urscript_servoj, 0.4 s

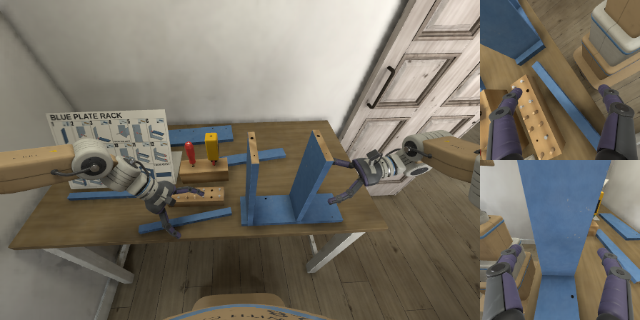R joints 69 38 -104 34 -53 83 97, 434 -273 190, -1 95 -32, 100 1 0, 126, tips 0 -72 146, 0 71 147. L joints 75 38 -103 90 -43 11 109, 383 147 103, -4 -54 -84, -86 45 -25, 126, tips 0 71 146, 0 -71 147. Torso joints 606. Base. Camera 96 -3 674, 66 -2 -75, -4 -100 0
servoj([1.2079, 0.6632, -1.8102, 0.5970, -0.9317, 1.4473, 1.6985]) # right
rq_move(0) # right
set_thumb([0.000, -0.072, 0.146]) # right
set_index([0.000, 0.071, 0.147]) # right
servoj([1.3033, 0.6678, -1.8009, 1.5725, -0.7548, 0.1837, 1.8961]) # left
rq_move(0) # left
set_thumb([0.000, 0.071, 0.146]) # left
set_index([0.000, -0.071, 0.147]) # left
set_torso([0.606])
set_base([0.000, 0.000, 0.0000])

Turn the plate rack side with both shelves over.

servoj([1.2058, 0.6597, -1.8134, 0.5911, -0.9248, 1.4512, 1.7026]) # right
servoj([1.0876, 0.6981, -1.6822, 1.4910, -0.4926, 0.3995, 2.0440]) # left
set_index([0.000, -0.071, 0.146]) # left
set_torso([0.607])
set_base([0.000, 0.000, -0.0004])
